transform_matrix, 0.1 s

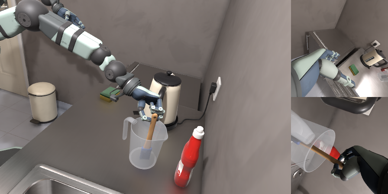R 557 -712 1101, -12 -85 -51, 99 -13 -1, 6, tips 16 25 91, 15 50 92, 5 37 55, -8 35 49. L 481 21 1206, 9 -93 -35, -89 -23 40, 81, tips 13 10 103, 18 -89 104, 3 -89 105, -11 -90 102. Camera 248 -1100 1477, 48 71 -51, 87 -47 15
right matrix: 0.058 0.991 -0.118 0.557 0.511 -0.131 -0.850 -0.712 -0.858 -0.011 -0.514 1.101; gripper: 0.006; thumb: 0.016 0.025 0.091; index: 0.015 0.050 0.092; middle: 0.005 0.037 0.055; ring: -0.008 0.035 0.049
left matrix: 0.455 -0.886 0.087 0.481 -0.279 -0.234 -0.931 0.021 0.846 0.399 -0.354 1.206; gripper: 0.081; thumb: 0.013 0.010 0.103; index: 0.018 -0.089 0.104; middle: 0.003 -0.089 0.105; ring: -0.011 -0.090 0.102

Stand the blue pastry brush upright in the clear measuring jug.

right matrix: 0.057 0.991 -0.118 0.556 0.512 -0.130 -0.849 -0.718 -0.857 -0.012 -0.515 1.096; gripper: 0.000; thumb: 0.016 0.028 0.089; index: 0.016 0.046 0.089
left matrix: 0.454 -0.887 0.087 0.481 -0.278 -0.234 -0.932 0.021 0.847 0.398 -0.353 1.206
